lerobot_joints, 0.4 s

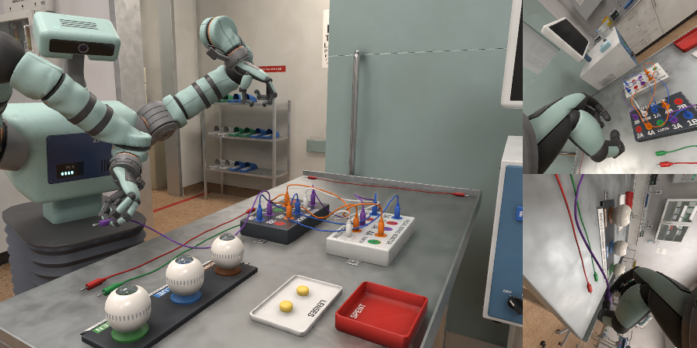R joints 137 32 -114 113 -142 114 -135, 499 -104 941, 6 -74 -67, 100 9 0, 1, tips 15 30 90, 16 50 91, 5 38 52. L joints 143 88 -94 113 136 -129 134, 481 301 1141, 0 0 -100, -76 -65 0, 10, tips 14 -23 91, 15 -56 91, 6 -36 62. Torso joints 155. Base. Camera 1227 -387 1194, -71 67 -21, 68 73 0
{"right_j1.pos": 137.1, "right_j2.pos": 32.2, "right_j3.pos": -114.1, "right_j4.pos": 113.2, "right_j5.pos": -142.0, "right_j6.pos": 114.3, "right_j7.pos": -135.3, "right_grip.pos": 2, "right_thumb_x.pos": 15.1, "right_thumb_y.pos": 30.0, "right_thumb_z.pos": 90.0, "right_index_x.pos": 16.1, "right_index_y.pos": 49.6, "right_index_z.pos": 91.2, "right_middle_x.pos": 5.2, "right_middle_y.pos": 38.4, "right_middle_z.pos": 51.8, "left_j1.pos": 143.5, "left_j2.pos": 87.5, "left_j3.pos": -93.7, "left_j4.pos": 112.7, "left_j5.pos": 136.3, "left_j6.pos": -129.3, "left_j7.pos": 134.1, "left_grip.pos": 13, "left_thumb_x.pos": 14.4, "left_thumb_y.pos": -23.3, "left_thumb_z.pos": 91.0, "left_index_x.pos": 14.6, "left_index_y.pos": -56.2, "left_index_z.pos": 91.3, "left_middle_x.pos": 5.5, "left_middle_y.pos": -36.2, "left_middle_z.pos": 62.1, "t1.pos": 155.0, "forward.pos": 0.0, "left.pos": 0.0, "turn_left.pos": 0.0}

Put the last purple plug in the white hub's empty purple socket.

{"right_j1.pos": 142.0, "right_j2.pos": 35.0, "right_j3.pos": -112.7, "right_j4.pos": 112.7, "right_j5.pos": -138.5, "right_j6.pos": 114.7, "right_j7.pos": -140.7, "right_grip.pos": 0, "right_thumb_x.pos": 16.2, "right_thumb_y.pos": 37.1, "right_thumb_z.pos": 85.8, "right_index_x.pos": 16.1, "right_index_y.pos": 42.4, "right_index_z.pos": 87.1, "right_middle_x.pos": 5.2, "right_middle_y.pos": 38.4, "right_middle_z.pos": 52.8, "left_j1.pos": 143.4, "left_j2.pos": 87.5, "left_j3.pos": -93.7, "left_j4.pos": 112.6, "left_j5.pos": 136.3, "left_j6.pos": -129.2, "left_j7.pos": 134.0, "left_grip.pos": 13, "left_thumb_x.pos": 14.3, "left_thumb_y.pos": -23.3, "left_thumb_z.pos": 90.2, "left_index_x.pos": 14.3, "left_index_y.pos": -55.8, "left_index_z.pos": 91.5, "left_middle_x.pos": 5.5, "left_middle_y.pos": -36.2, "left_middle_z.pos": 62.3, "t1.pos": 155.0, "forward.pos": 0.0, "left.pos": -0.1, "turn_left.pos": 0.0}
